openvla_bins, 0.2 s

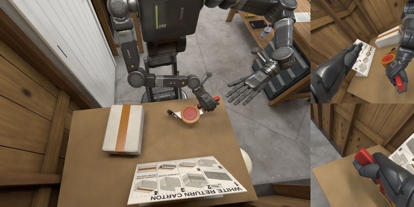R 339 26 902, 35 46 82, 53 62 -58, 0, tips 57 67 95, 20 35 76, 5 35 76, -8 27 74, -17 23 73. L 374 -38 683, -30 64 71, 75 -30 59, 30, tips 56 -104 75, 27 -144 97, 5 -153 102, -18 -145 97, -40 -123 85. Base. Camera 874, -4 -45 -89

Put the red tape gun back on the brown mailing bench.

128 133 139 128 128 128 0 128 128 128 128 128 128 128 128 128 128 128 128 128 128 128 128 128 128 128 128 128 78 128 128 128 128 128 128 128 128 128 128 128 128 128 128 128 128 128 128
